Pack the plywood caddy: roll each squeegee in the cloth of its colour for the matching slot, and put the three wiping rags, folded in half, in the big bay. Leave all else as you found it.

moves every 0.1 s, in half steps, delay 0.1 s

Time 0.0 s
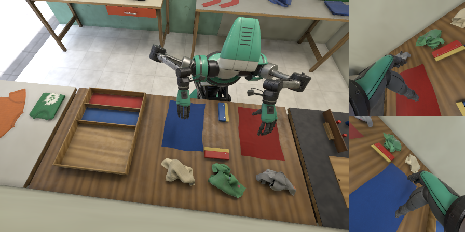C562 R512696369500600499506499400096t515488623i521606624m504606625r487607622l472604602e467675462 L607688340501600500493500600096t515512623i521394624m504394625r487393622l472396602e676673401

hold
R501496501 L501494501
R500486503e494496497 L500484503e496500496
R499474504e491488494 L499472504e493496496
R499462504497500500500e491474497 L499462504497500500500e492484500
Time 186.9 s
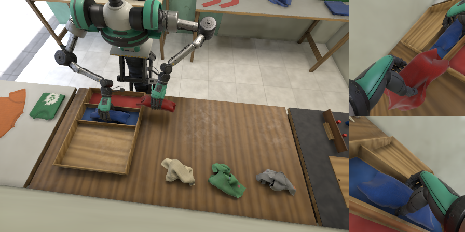C562 R388729371497597475489475404068t517491623i522573626m504573626r487573623l472566609e319677451 L467703384496599491541510591070t518498625i521408628m504416627r487418621l472416609e541633464

R500504500507500498500
R500504500506500500500 Lr500501500
R500504500506500500500
hold
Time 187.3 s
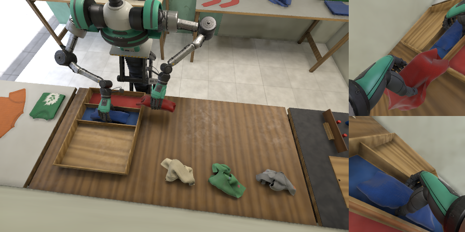C562 R388730372498598480489480403068t517491623i522573626m504573626r487573623l472566609e319677451 L467703384496599491541510591070t518498625i521408628m504416627r487418621l472416609e541633464

Lr500499500
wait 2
Lr500501500
Rt496497500i500507500m500505499r500504499l500508500
Rt496500501
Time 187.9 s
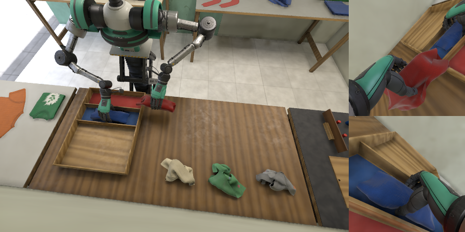C562 R388730372498598481489481402068t517491623i522574626m504574626r487574623l472568609e319677451 L467703384496599491541510591070t518498625i521408628m504416627r487418621l472416609e541633464

Ri500507500m500505499r500505499l501508500
Rt498499500i500505500m500504500l500507500 Lr500499500
R500500500t499501500i500502500l500506500
Ri500500499m500503500r500501500
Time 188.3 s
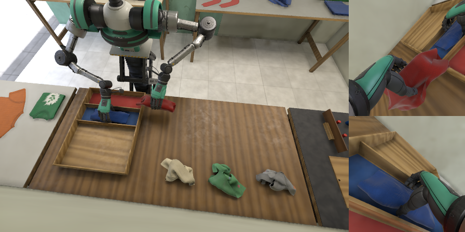C562 R388730372498598481489481403076t513490623i522581626m504579625r487579622l472578609e319677451 L467703384496599491541510591070t518498625i521408628m504416627r487418621l472416609e541633464

Rm500503500l500502500
Ri500499500m500504500 Lr500501500
Rm501504500
Rm501504500
Lr500499500
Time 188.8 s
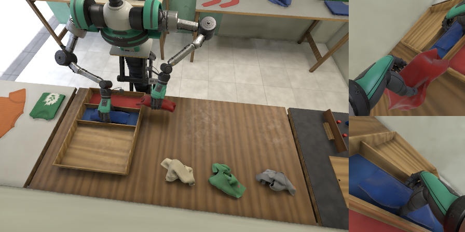C562 R388731372498598481489480403075t513491624i522580626m505582625r487579622l472580609e319677451 L467703384496599491541510591070t518498625i521408628m504416627r487418621l472416609e541633464

Rm500502501
Rm499501501
Rm499499501 Lr500501500
Rm498497500
R500494500m499496499
R500488500t500501500m500498499 Lr500499500
R500480500m501500500
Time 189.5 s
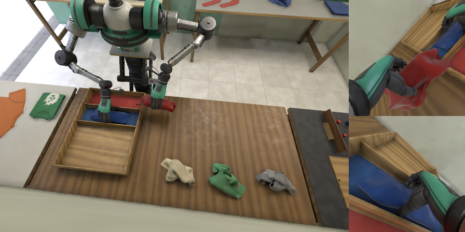C562 R388729372498598481489481403073t513491624i522580626m503579625r487579622l472580609e319677450 L467703384496599491541510591070t518498625i521408628m504416627r487418621l472416609e541633464

R499476501m501502500
R499470501t500501501 Lr500501500
R500466500
R500462500
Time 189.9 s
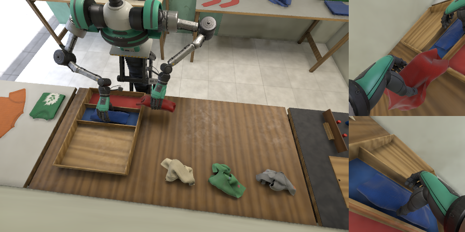C562 R388724372498598481489480403073t513492624i522580626m504581625r487579622l472580609e318675450 L467703384496599491541510591070t518498625i521408628m504416627r487418621l472416609e541633464

R500462500e493484490 Lr500499500
R500466503
R499472501
R500480500 Lr500501500
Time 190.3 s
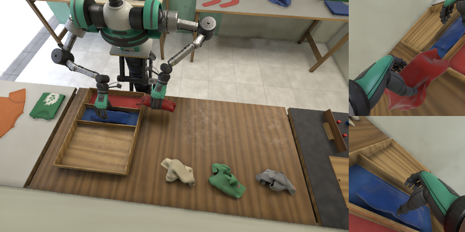C562 R388717372498598481489480403072t513493624i522580626m504581625r487579622l472580609e317673449 L467703384496599491541510591070t518498625i521408628m504416627r487417621l472416609e541633464

R500486500
hold
Lr500499500
hold
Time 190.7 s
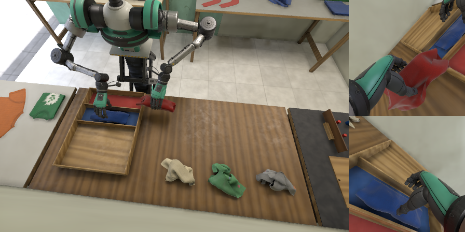C562 R388715372498598481489481403072t513493624i522580626m504581625r487579622l472580609e317672448 L467703384496599491541510591070t518498625i521408628m504416627r487417621l472416609e541633464

hold
Lr500501500
R499498501 L497498500
R493492502 L489498503
R484488502 L477498503r500499500
R476482502 L463498506499500501500
R469476503501500499500 L452498506497498500500
